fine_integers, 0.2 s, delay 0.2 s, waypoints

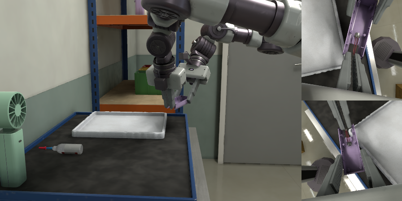R 538 184 101, -17 65 -74, 94 33 7, 40. L 512 260 91, 20 -35 -92, -94 -34 -7, 7. Camera -181 924 308, 75 -63 -20, -64 -76 0
53785,18370,10116,-14248,-20629,-6364,3979,51223,26007,9148,23719,-16952,5545,673

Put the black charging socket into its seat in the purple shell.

53809,18334,10107,-14231,-20604,-6385,148,50860,26943,9203,23871,-17001,5371,1092
